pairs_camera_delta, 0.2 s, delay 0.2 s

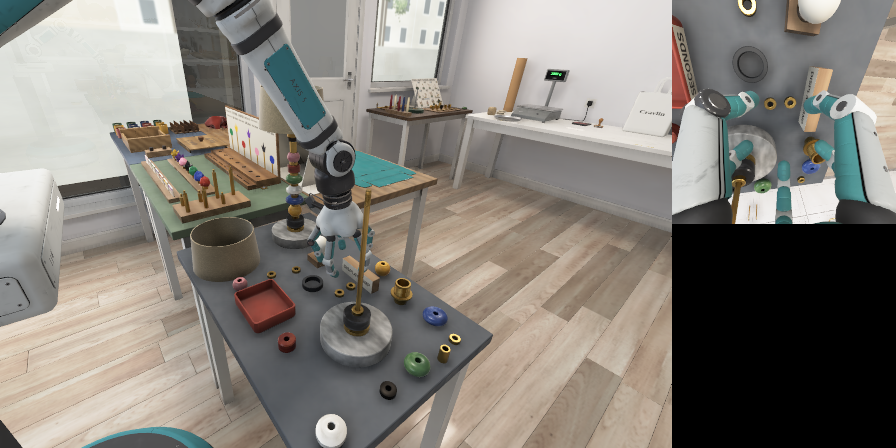R 22 78 738, 12 82 56, 98 1 -21, 90, tips 0 -58 147, 48 -15 147, 29 40 147, -30 41 147, -47 -16 147. Base. Camera 528, 4 -88 -48

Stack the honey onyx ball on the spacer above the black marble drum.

position x=+71 y=-13 z=+58 rotation rx=-4.2 ry=-10.4 rz=-0.1 grip=-28 thumb thumb_x=+0 thumb_y=+16 thumb_z=+0 index index_x=-13 index_y=+4 index_z=+0 middle middle_x=-7 middle_y=-11 middle_z=+0 ring ring_x=+8 ring_y=-10 ring_z=+0 little little_x=+13 little_y=+4 little_z=+0
